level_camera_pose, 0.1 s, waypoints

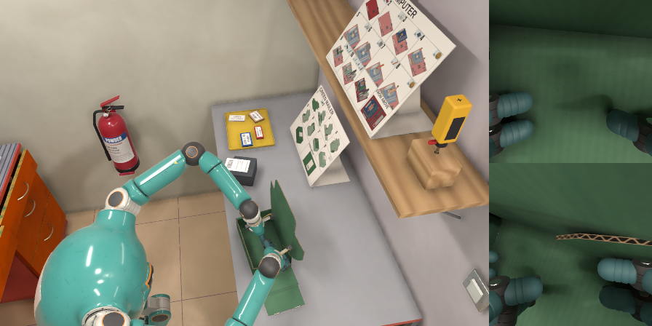R 61 1368 791, 16 72 68, 60 47 -64, 39, tips 0 -29 129, 12 27 131, -12 28 130. L 2 1394 876, 20 97 10, 32 4 -95, 55, tips 0 36 134, 12 -36 136, -12 -36 136. Base. Camera 1404, -4 73 68, 100 5 0
R515842448516572568560547436039t500500500i500500500m500500500 L501848469520597510532504405055t500500500i500500500m500500500 B500500500

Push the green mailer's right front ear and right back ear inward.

R512842443511573567564546439042t500498501 L500851470520598509533502406057t500501501i500498499m500500504
